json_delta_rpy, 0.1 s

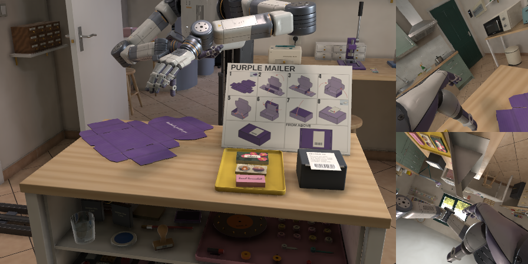R 261 239 342, -13 73 68, -46 56 -69, 96, tips 15 -12 123, 21 106 124, 4 106 125, -13 107 122, -28 104 102. L 579 429 236, 36 0 -93, -88 -33 -34, 96, tips 15 13 123, 21 -106 124, 4 -106 125, -13 -107 122, -28 -104 102. Base. Camera 1211 1448 541, -56 -75 -34, -80 60 -1

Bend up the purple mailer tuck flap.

{"right": {"position": {"x": 21.2, "y": -5.4, "z": -6.5}, "rotation": {"roll": -1.4, "pitch": 10.4, "yaw": -2.7}}}
